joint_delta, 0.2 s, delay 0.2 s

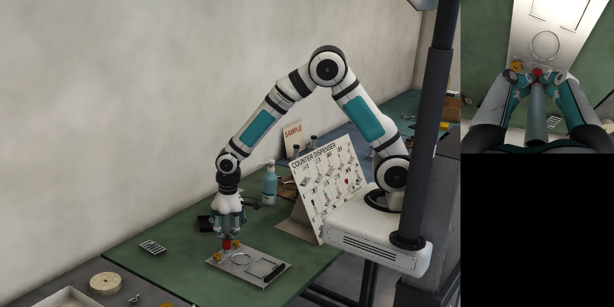R joints -27 31 113 -1 36 -26, 491 213 87, 0 -1 -100, 59 81 -1, 23, tips 0 -20 146, 18 -6 146, 12 15 146, -11 16 146, -19 -6 146. Torso joints 716. Base. Camera -383 1390 943, 55 -75 -37, -80 -60 3

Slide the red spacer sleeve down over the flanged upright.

R500511500499489501485t500505497i495502497m495495497r505494496l506502497 B500500500
